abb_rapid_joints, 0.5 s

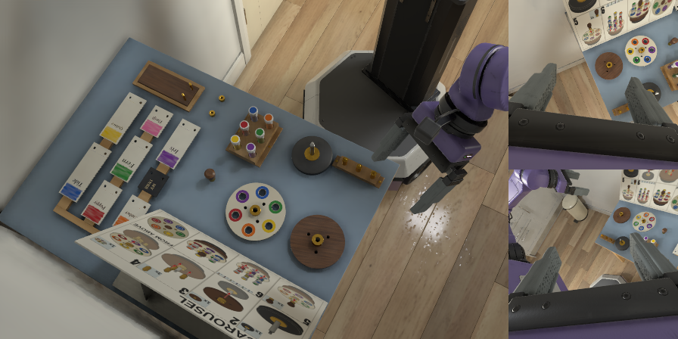R joints 144 63 85 122 121 70 -5, 355 -65 583, 24 75 -61, 83 -49 -27, 94. L joints 124 96 70 133 51 85 -2, 475 356 344, 61 -3 -79, -23 -96 -14, 94. Torso joints 808. Camera 775 455 1137, -17 -31 -93, -75 66 -9
T_ROB_R: MoveAbsJ [143.6,63.3,84.6,122.0,120.5,70.2,-5.4], vmax, fine, tool0;
T_ROB_R: g_MoveTo 94.0;
T_ROB_L: MoveAbsJ [124.3,96.4,69.6,132.6,50.6,84.6,-1.6], vmax, fine, tool0;
T_ROB_L: g_MoveTo 94.0;
Set_torso [808.2];

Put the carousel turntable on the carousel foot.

T_ROB_R: MoveAbsJ [143.6,63.4,84.6,122.1,120.6,70.2,-5.4], vmax, fine, tool0;
T_ROB_L: MoveAbsJ [97.1,66.8,76.6,121.2,40.5,81.4,29.2], vmax, fine, tool0;
